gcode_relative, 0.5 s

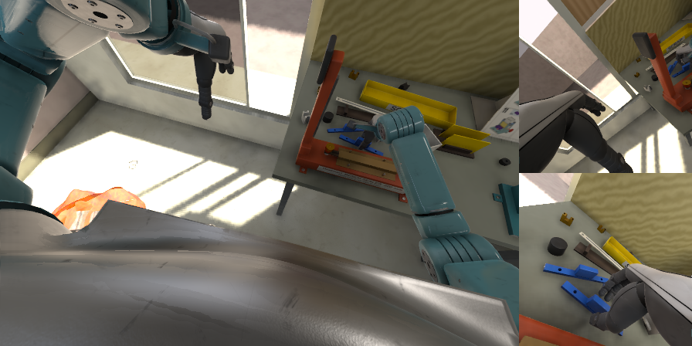R 565 -234 828, 0 0 -100, 95 -32 0, 33, tips 15 21 125, 23 69 125, 6 70 126. L 387 158 1107, 0 0 -100, -100 0 0, 96, tips 15 12 123, 21 -106 124, 4 -106 125. Base. Camera 121 14 1361, 42 10 -90, 24 -97 0

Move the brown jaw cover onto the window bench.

T1 G91 G1 X0.0 Y0.0 Z15.0 A0.0 B0.0 C0.0 S34.7
T1 M100 (thumb) 0.2 1.5 0.0
